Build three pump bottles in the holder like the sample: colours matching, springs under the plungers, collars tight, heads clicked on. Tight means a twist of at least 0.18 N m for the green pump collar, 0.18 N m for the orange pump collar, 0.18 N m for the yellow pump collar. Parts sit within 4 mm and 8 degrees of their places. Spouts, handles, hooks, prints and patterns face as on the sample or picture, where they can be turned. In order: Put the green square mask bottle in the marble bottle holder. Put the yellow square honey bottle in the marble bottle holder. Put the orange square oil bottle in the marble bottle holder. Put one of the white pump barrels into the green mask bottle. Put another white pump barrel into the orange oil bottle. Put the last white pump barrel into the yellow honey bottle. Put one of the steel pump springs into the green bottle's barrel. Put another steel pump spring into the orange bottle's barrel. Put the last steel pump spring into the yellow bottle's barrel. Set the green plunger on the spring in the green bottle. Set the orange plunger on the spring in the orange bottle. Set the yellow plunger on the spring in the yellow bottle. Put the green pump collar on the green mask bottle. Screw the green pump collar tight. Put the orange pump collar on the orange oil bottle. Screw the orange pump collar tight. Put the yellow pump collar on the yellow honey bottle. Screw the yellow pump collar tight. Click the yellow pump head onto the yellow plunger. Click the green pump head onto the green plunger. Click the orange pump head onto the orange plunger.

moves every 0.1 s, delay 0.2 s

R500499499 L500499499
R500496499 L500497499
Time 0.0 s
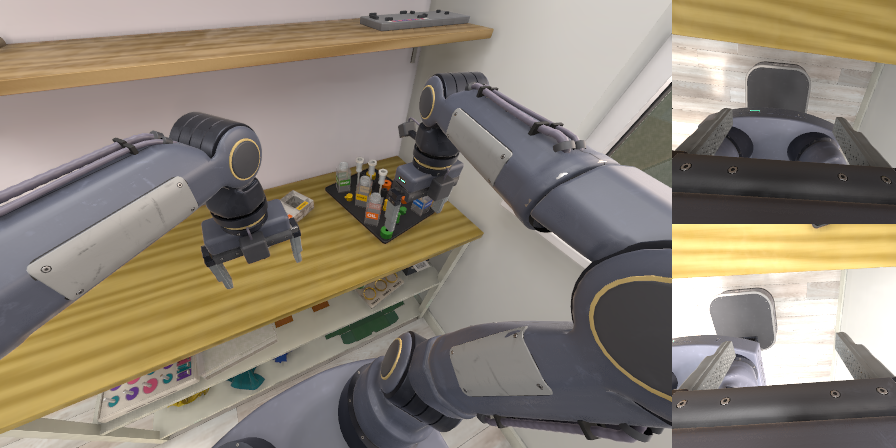C548 R542593338500600500590500543110e552534261 L470594308500600500590500543110e434533238 E474547

R500490499e500491500 L500490499e500491500
R500482499e500482500 L500482499e500482500
R500478499e500478500 L500478499e500478500
R500481498e500479500 L499481498e500479500
R499487499e500484500 L499487499e500484500
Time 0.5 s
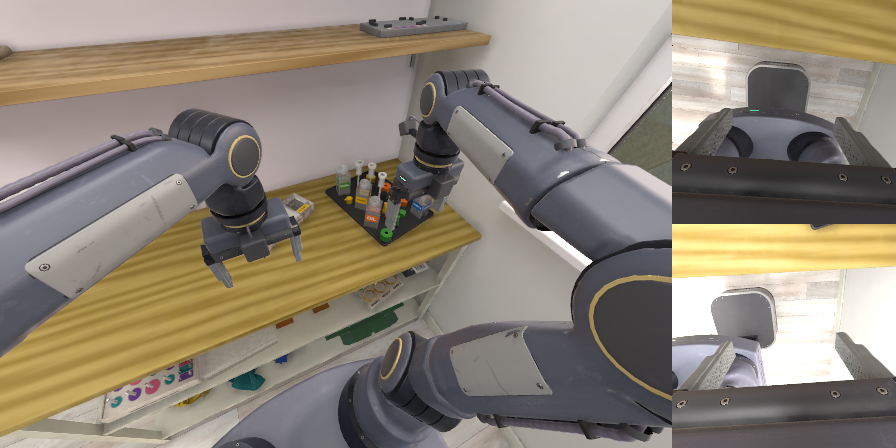C548 R542592339500600500590500543110e552534261 L470593308500600500590500543110e435533239 E474547

R499494499 L500494499
hold
hold
hold
hold
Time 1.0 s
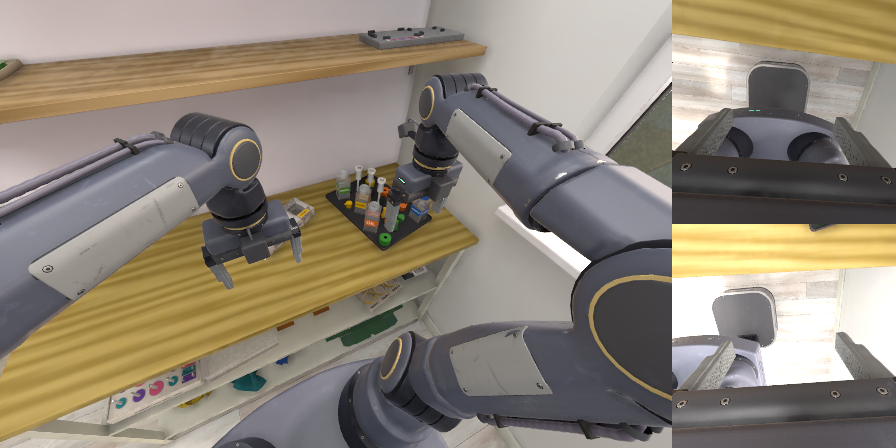C548 R542593338500600500590500543110e552534261 L470594308500600500590500543110e435533239 E474547

B500499501
B498496507
B496490516
B493484526
B491478534
B489472543
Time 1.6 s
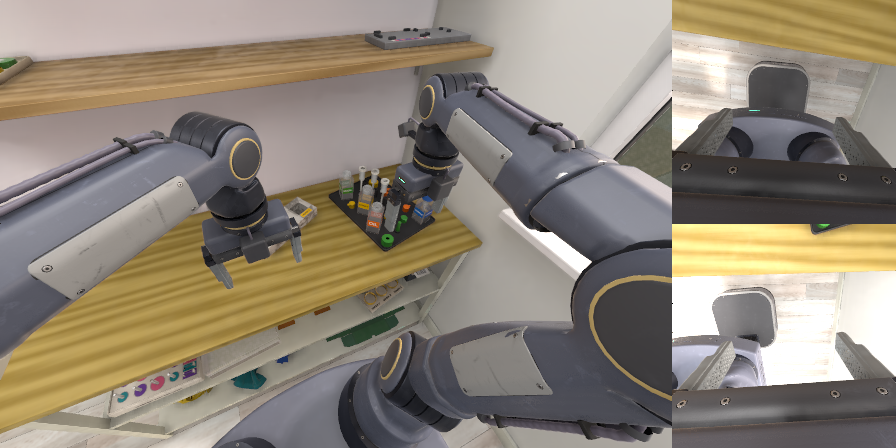C548 R542593338500600500590500543110e553534261 L470594308500600500590500543110e435533239 E474547

B488467550
B487463558
B486458564
B485455569
B483451575
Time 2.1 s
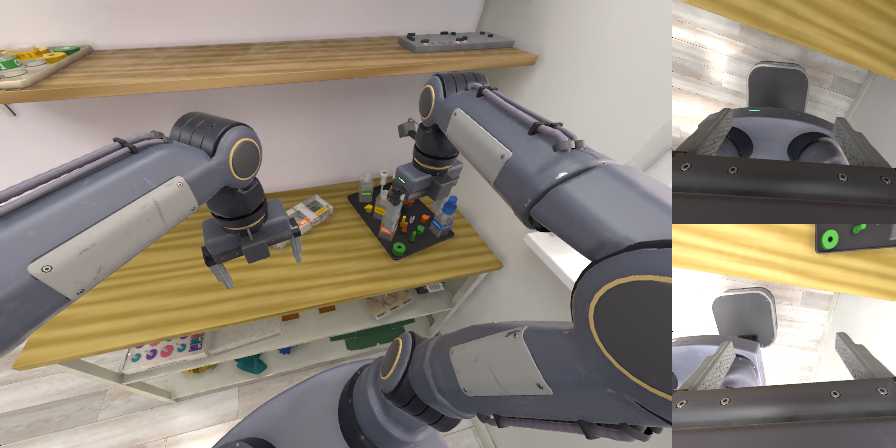C548 R542593338500600500590500543110e551534259 L470594308500600500590500543110e432533240 E474547

B483450577
B482447582
B483448581
B482446583
B482447581
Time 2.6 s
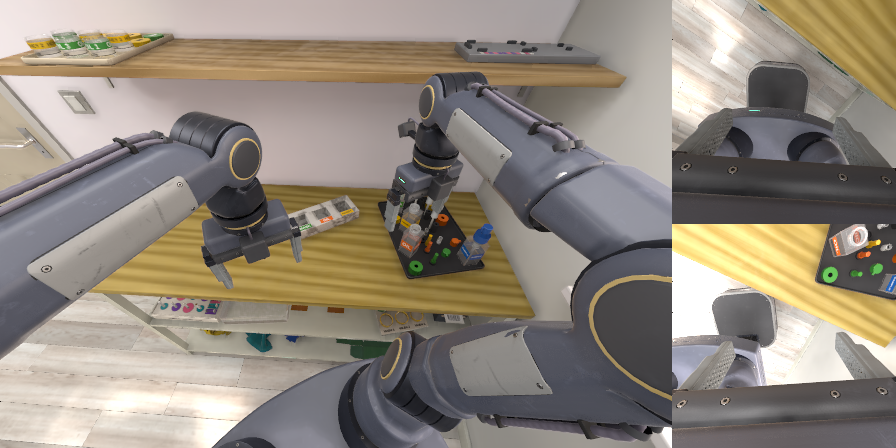C548 R542593339500600500590500543110e550534259 L470594308500600500590500543110e432533241 E474547

B483449578
B484451575
B484454571
B485457567
B487463558
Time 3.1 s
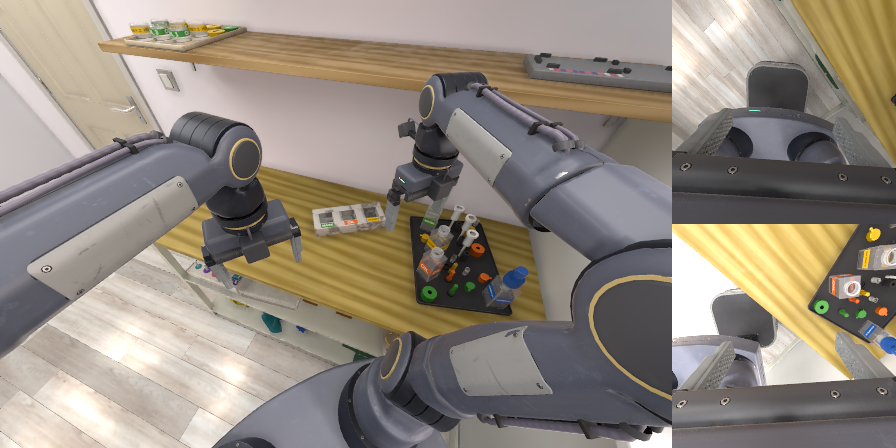C548 R542593338500600500590500543110e552534261 L470594308500600500590500543110e435533239 E474547

B488466553
B490472543
B491477536
B493483527
B495489518
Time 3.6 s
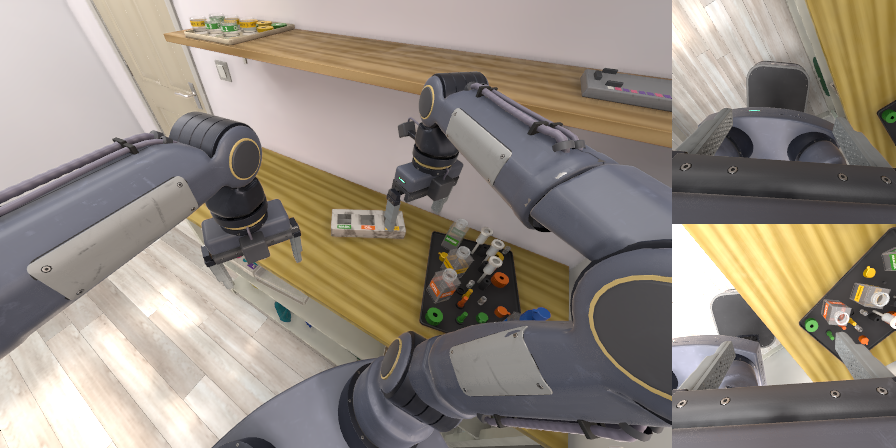C548 R541593338500600500590500543110e551534260 L470594308500600500590500543110e433533239 E474547

hold
hold
hold
hold
hold
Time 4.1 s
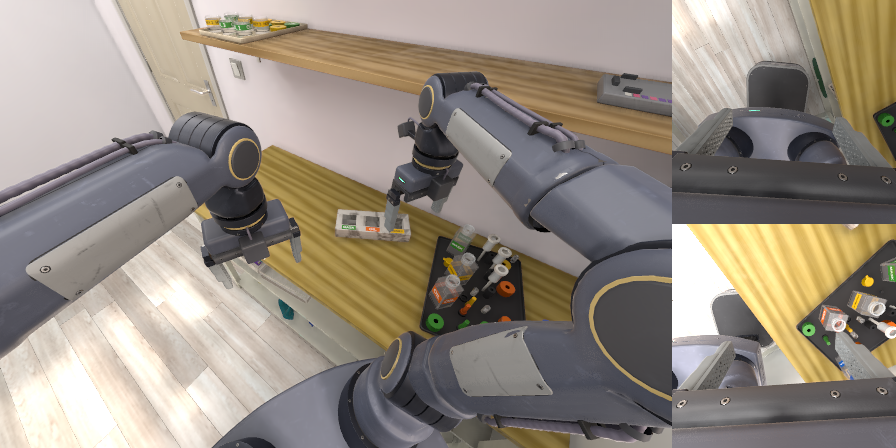C548 R542593338500600500590500543110e552534261 L470594308500600500590500543110e435533238 E474547

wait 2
E499500
E486500
E459500
E428500
E407501
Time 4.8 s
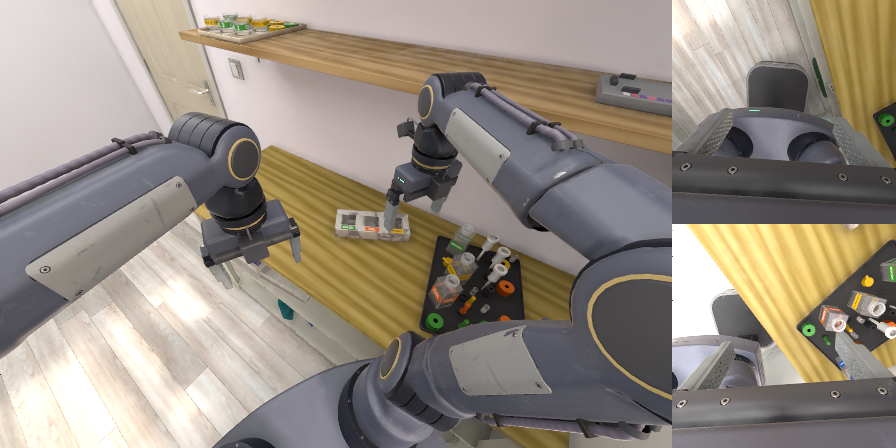C548 R536593340500600500588500548110e550534264 L466594307500600500588500548110e434533235 E471547

E407501
E429501
hold
hold
hold
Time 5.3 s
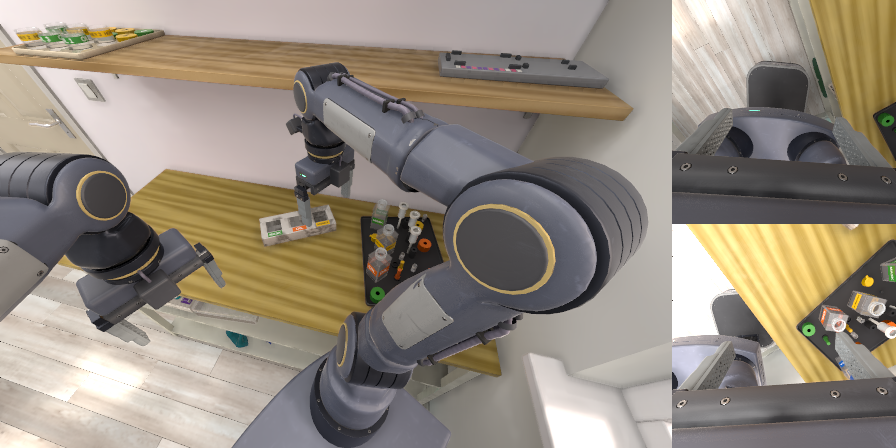C548 R490593345500600500562500578110e533534280 L439594287500600500562500578110e437533209 E448547

hold
hold
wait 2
R501510500500499500460
R502522502500498500460
R506533509500497500460
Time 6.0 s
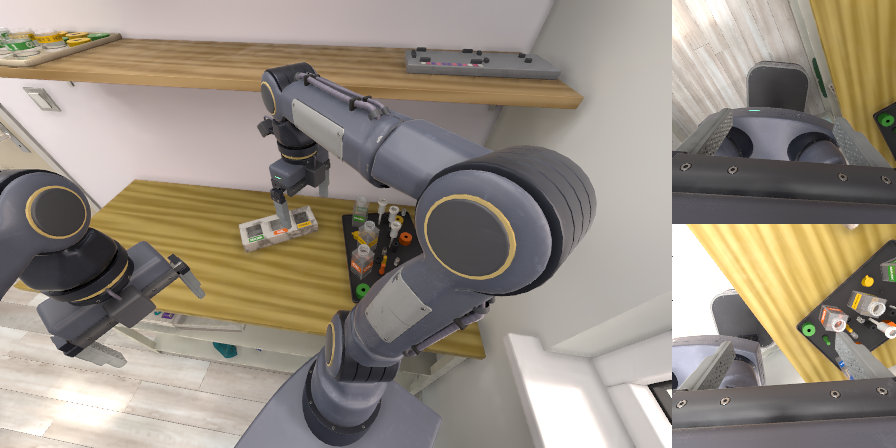C548 R486593345500600500559500581110e531534282 L437594285500600500559500581110e438533206 E446547

R510538516500496500464
R514538524500495500500
R518537531501495500500
R522534538501495500500
R526532544501494500500
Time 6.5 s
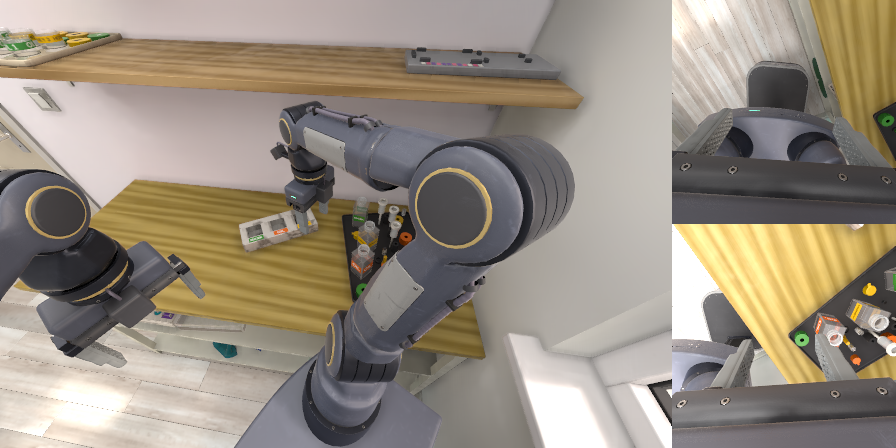C548 R490612354500600499553500585066e531534292 L437594285500600500559500581110e438533206 E446547

R528529549501494500500
R529527552500494500500
R530525554500494500500
R531523554501494500500
R531522554502494500500e507525545
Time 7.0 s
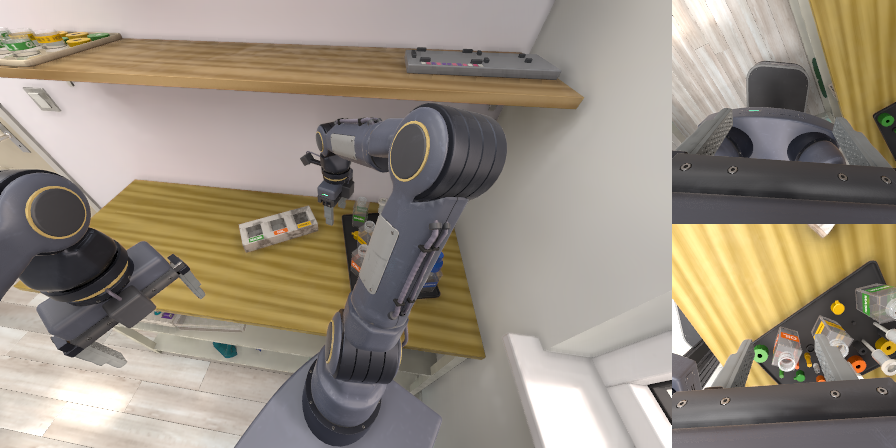C548 R505629379500600499543501590066e530540315 L437594284500600500559500581110e438533206 E446547

R530522553501494500500
R530523552501494500500
R527522548501495500500
R520518535501496500500
R513513522
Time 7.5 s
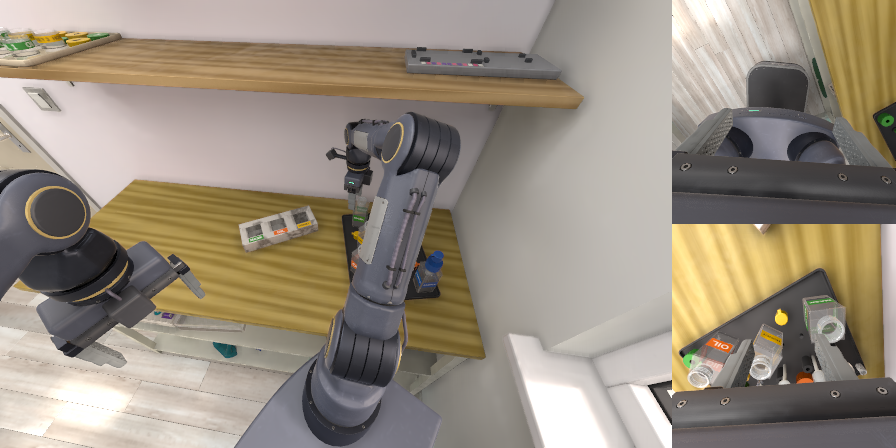C548 R521642408500600499533501594066e534556338 L437594284500600500559500581110e438533206 E446547

R506505510
hold
hold
hold
hold
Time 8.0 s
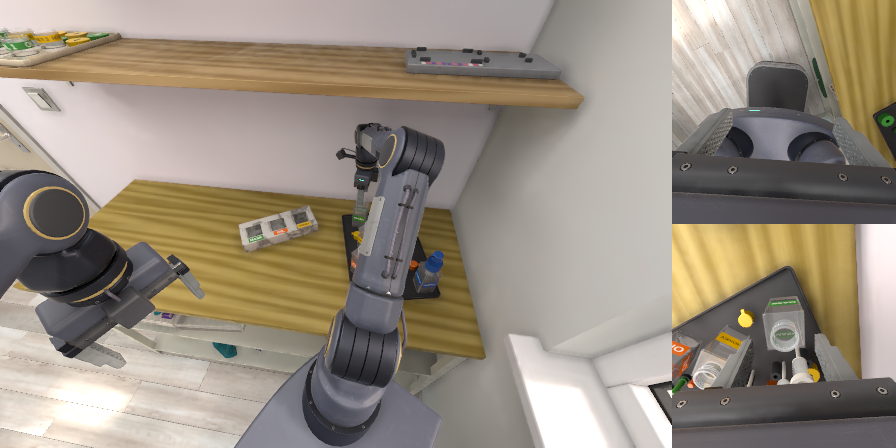C548 R526647416500600500531500595066e534561343 L437594284500600500559500581110e438533206 E446547

hold
R500498498
R500497497
hold
hold
R500499499
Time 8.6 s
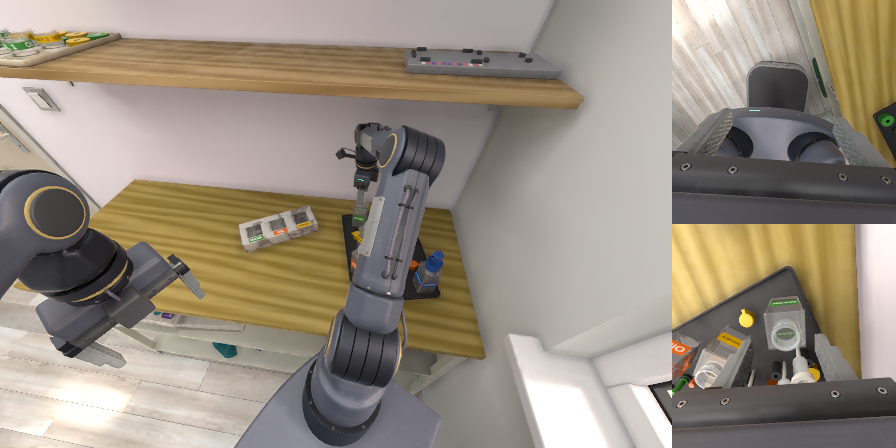C548 R525647416500600500531500595066e534561343 L437594284500600500559500581110e438533206 E446547

hold
R500504499
R500513500
R501522500
R501528500
R500527499
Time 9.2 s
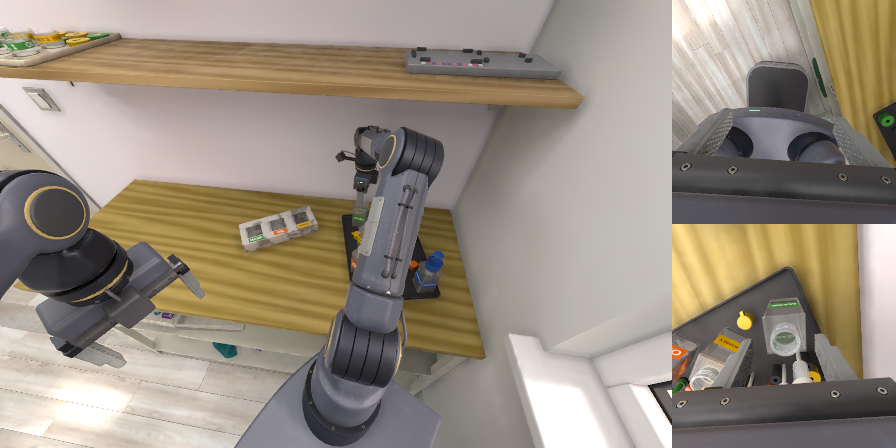C548 R525652417500600500531500595066e534563345 L437594284500600500559500581110e438533206 E446547

R500521498
R500511498
R500504498
R500500499
hold
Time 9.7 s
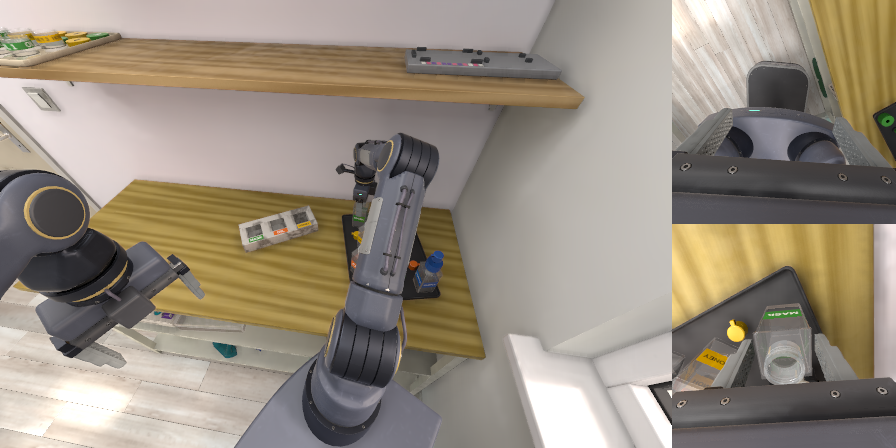C548 R525662417500600500531500595066e535567348 L437594284500600500559500581110e438533206 E446547

R500499499500500500482
hold
hold
hold
hold
hold
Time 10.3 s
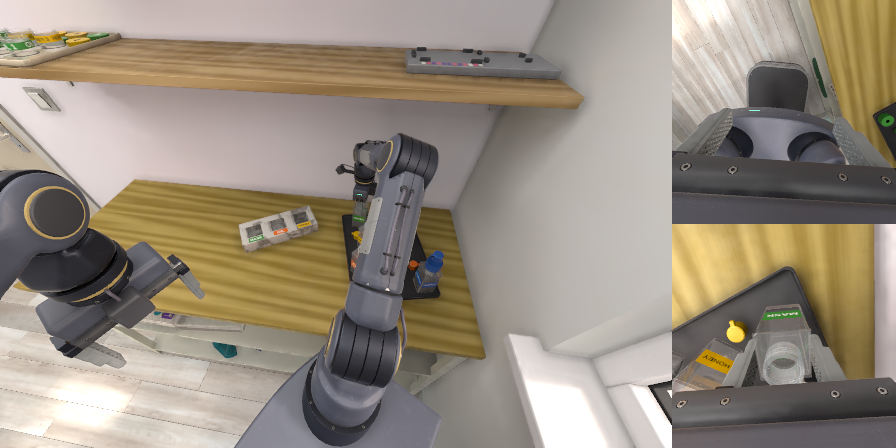C548 R525662417500600500531500595052e535567348 L437594284500600500559500581110e438533206 E446547

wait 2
R500489498
R499479498
R492476497
R482478495501502500500
R466482492500507500500
R453485490500512500500
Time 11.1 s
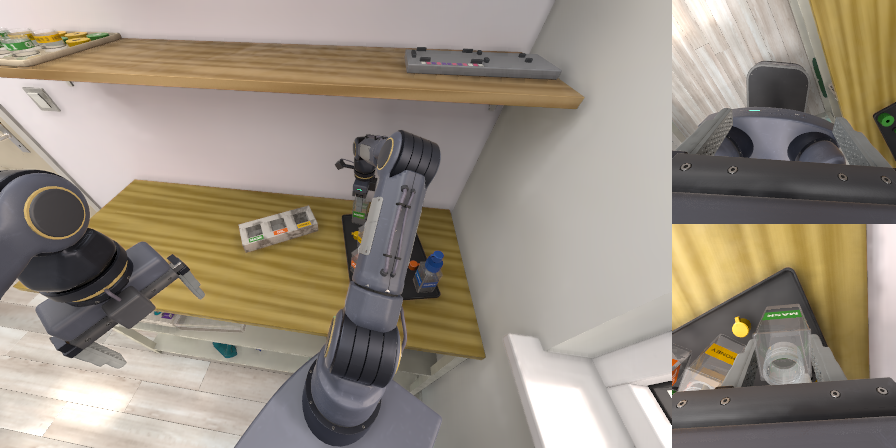C548 R523655416500600500531500595052e533562345 L437594284500600500559500581110e438533206 E446547

R444490488500515500500
R441492487500516500500
R438494487500516500500e478499503
R437495486500517500500
R438497486500517501500
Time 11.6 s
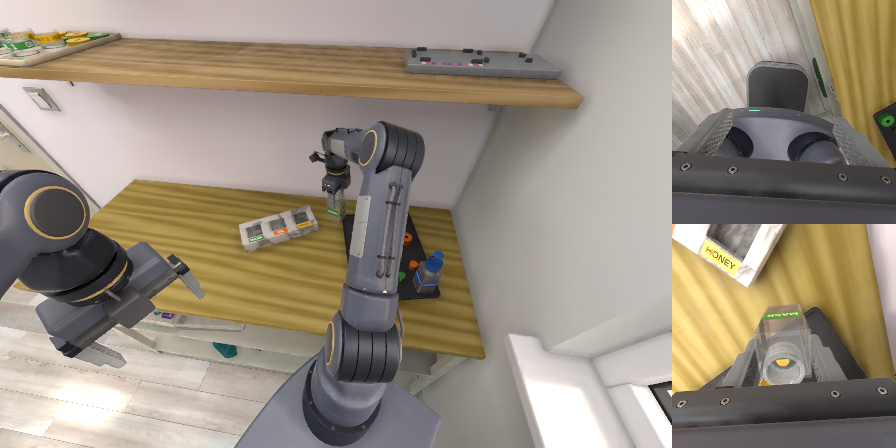C548 R495649411500600500553500585052e522559344 L437594284500600500559500581110e438533206 E446547

R437497487500517501500
R440498488500516500500
R439498487500516500500
R439498487500516501500
R439499486500516501500
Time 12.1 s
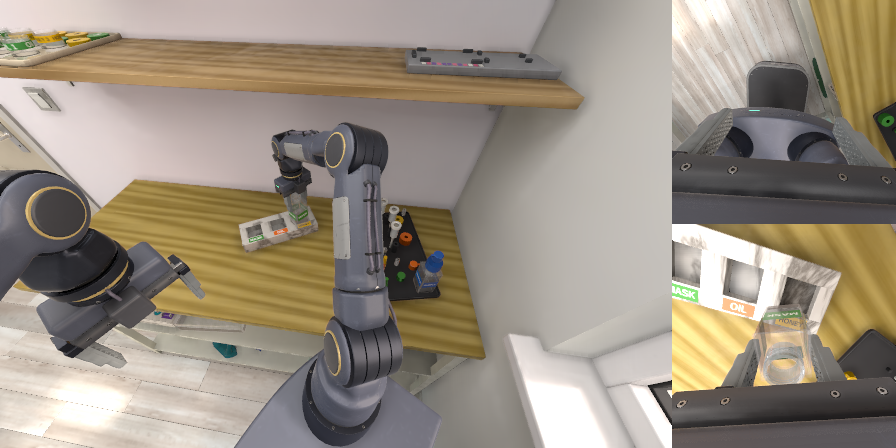C548 R461648405500600500577500564052e505562347 L437594284500600500559500581110e438533206 E446547

R440500487501516500500
R446501488501514500500
R460502491500510501500
R474503493500505501500
R488502497500502500500
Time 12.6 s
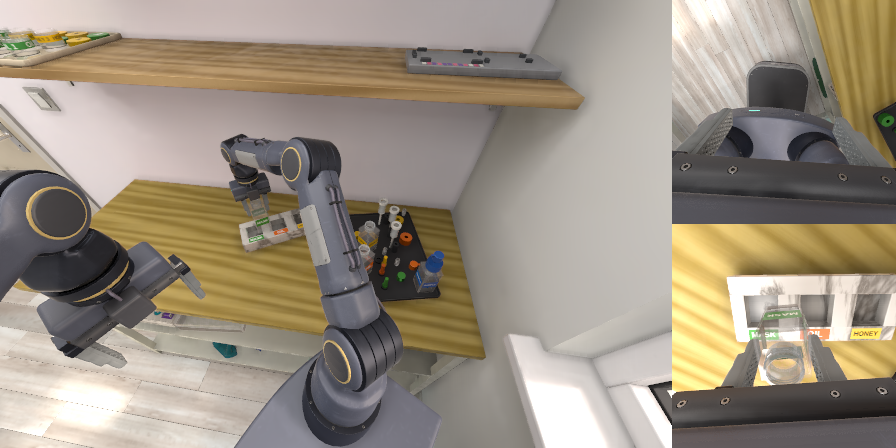C548 R429649398500600500592500540052e486569348 L437594284500600500559500581110e439533206 E446547

hold
hold
hold
hold
hold
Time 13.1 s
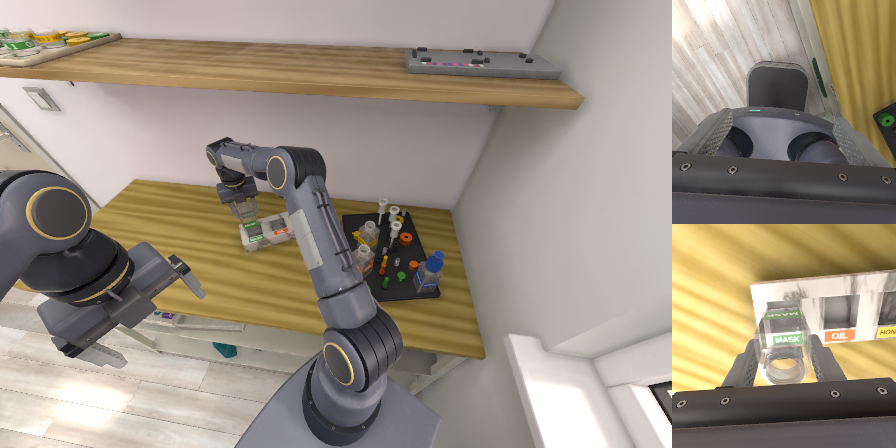C548 R426650398500600500592500538052e483571348 L437594284500600500559500581110e439533206 E446547

R501502500
R502505501
R502507501500501500500
R501509500
R500513499
R500516499
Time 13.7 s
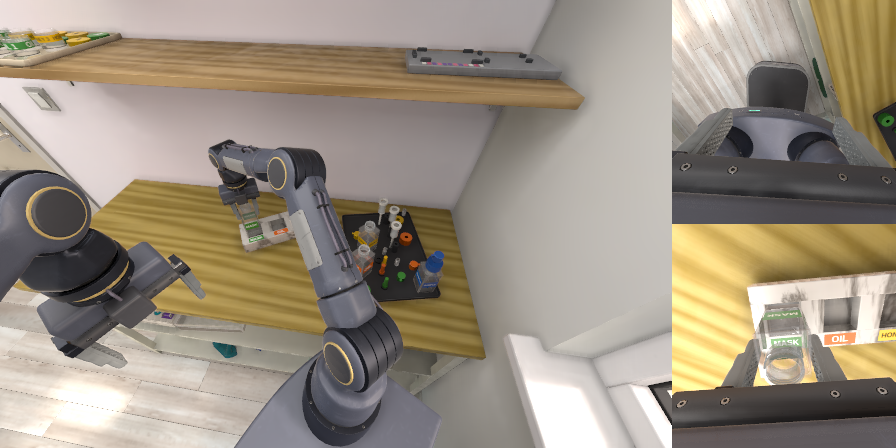C548 R426654399500600500593500537052e483572348 L437594284500600500559500581110e439533206 E446547

R501514498
R501509499
R500503499
hold
hold
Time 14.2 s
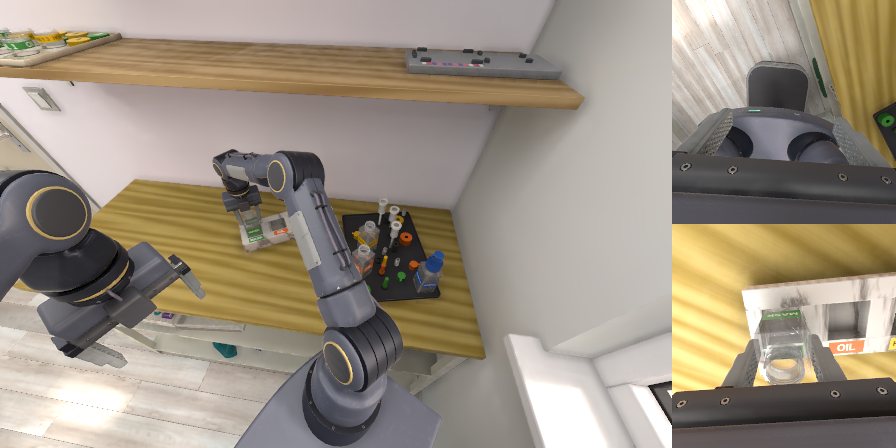C548 R426660399500600500593500537052e482575350 L437594284500600500559500581110e439533206 E446547

hold
R500499498501500500513
hold
hold
R501499499
hold
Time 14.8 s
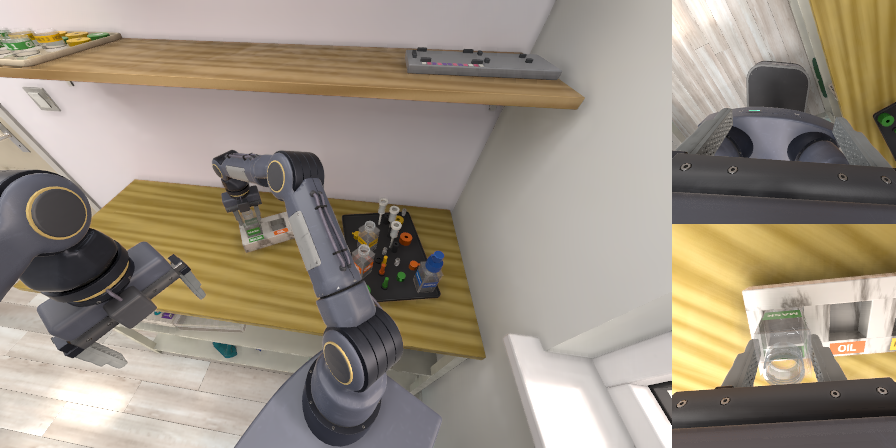C548 R426660399500600500593500537064e482574349 L437594284500600500559500581110e439533206 E446547

hold
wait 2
R500488499
R501476498e505494499
R504465498500499500500
R512463498
